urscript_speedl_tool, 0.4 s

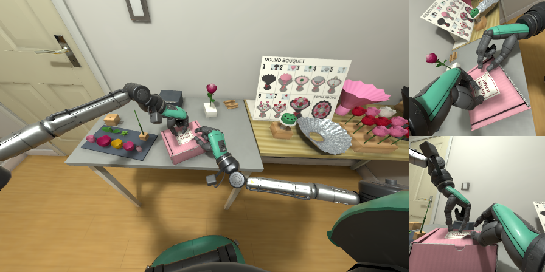R -16 398 359, -68 39 62, 7 -81 58, 2, tips 15 34 124, 15 61 126, 6 43 74, -10 40 66, -21 39 60. L -87 408 383, -1 100 -2, -87 -2 -50, 5, tips 15 -33 124, 15 -63 126, 6 -44 75, -10 -40 67, -21 -39 60. Base. Camera 489, 3 75 67, 100 -3 0

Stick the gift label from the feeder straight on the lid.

speedl(in_tool([0.000, -0.003, 0.005, 0.00, 0.00, 0.00]), a=5) # right
rq_move(242) # right
set_thumb([-0.001, -0.003, 0.000]) # right
set_index([0.000, 0.000, 0.000]) # right
set_middle([0.000, 0.000, 0.000]) # right
set_ring([0.000, 0.000, 0.000]) # right
set_little([0.000, 0.000, 0.000]) # right
speedl(in_tool([0.000, 0.000, 0.000, 0.00, 0.00, 0.00]), a=5) # left
rq_move(242) # left
set_thumb([0.000, 0.000, 0.000]) # left
set_index([0.000, 0.006, -0.002]) # left
set_middle([0.000, 0.000, 0.000]) # left
set_ring([0.000, 0.000, 0.000]) # left
set_little([0.000, 0.000, 0.000]) # left
set_base([0.000, 0.000, 0.000])
